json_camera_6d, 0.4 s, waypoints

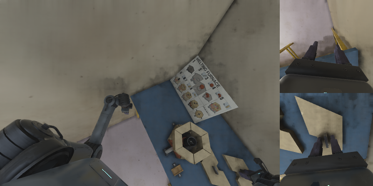R 658 507 667, -1 42 91, 96 -27 13, 30. L -99 130 848, 0 41 91, 9 -91 41, 57. Base. Camera 858, 0 -41 -91
{"right": {"position": [0.658, 0.507, 0.667], "rotation": [-0.296, -0.869, 0.397, 0.955, -0.267, 0.128], "gripper": 0.030}, "left": {"position": [-0.099, 0.130, 0.848], "rotation": [-0.996, -0.083, 0.040, 0.092, -0.906, 0.412], "gripper": 0.057}, "base": [0.000, 0.000, 0.000]}

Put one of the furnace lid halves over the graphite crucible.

{"right": {"position": [0.658, 0.509, 0.671], "rotation": [-0.295, -0.869, 0.397, 0.956, -0.267, 0.125], "gripper": 0.000}, "left": {"position": [-0.099, 0.130, 0.848], "rotation": [-0.996, -0.083, 0.040, 0.092, -0.906, 0.412], "gripper": 0.057}, "base": [0.000, 0.000, 0.000]}
